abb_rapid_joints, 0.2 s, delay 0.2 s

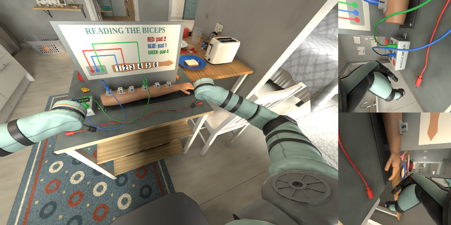R joints 44 65 -29 111 55 -111 63, 561 -410 75, 0 -64 -77, 100 -2 1, 12, tips 12 22 105, 13 56 105, 5 37 63. L joints 75 54 -65 111 75 -134 101, 565 248 74, 1 64 -77, -100 -1 -2, 12, tips 13 -22 104, 13 -57 106, 6 -37 62. Torso joints 163. Base. Camera 193 -32 491, 57 -28 -77, -35 -93 8
T_ROB_R: MoveAbsJ [43.6,65.4,-29.2,111.1,55.1,-110.8,63.2], vmax, fine, tool0;
T_ROB_R: g_MoveTo 12.0;
T_ROB_R: Set_thumb [12.1,22.1,104.9];
T_ROB_R: Set_index [12.7,56.4,105.4];
T_ROB_R: Set_middle [5.5,37.0,62.5];
T_ROB_L: MoveAbsJ [74.6,54.3,-65.1,110.8,75.4,-133.5,100.9], vmax, fine, tool0;
T_ROB_L: g_MoveTo 12.3;
T_ROB_L: Set_thumb [12.9,-21.8,104.2];
T_ROB_L: Set_index [13.0,-56.8,105.5];
T_ROB_L: Set_middle [5.6,-36.5,62.0];
Set_torso [163.4];
Set_base [0.0,0.0,0.0];

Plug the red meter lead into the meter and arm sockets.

T_ROB_R: MoveAbsJ [42.3,64.1,-30.7,109.8,51.4,-108.0,63.1], vmax, fine, tool0;
T_ROB_R: g_MoveTo 12.2;
T_ROB_R: Set_thumb [12.2,22.0,104.9];
T_ROB_R: Set_index [12.3,56.9,105.6];
T_ROB_R: Set_middle [5.4,36.5,62.4];
T_ROB_L: MoveAbsJ [72.7,53.1,-66.3,109.3,71.1,-130.7,100.0], vmax, fine, tool0;
T_ROB_L: g_MoveTo 12.1;
T_ROB_L: Set_thumb [12.9,-21.5,104.2];
T_ROB_L: Set_index [13.0,-56.7,105.5];
T_ROB_L: Set_middle [5.6,-36.9,61.7];
Set_base [0.1,0.0,0.0];
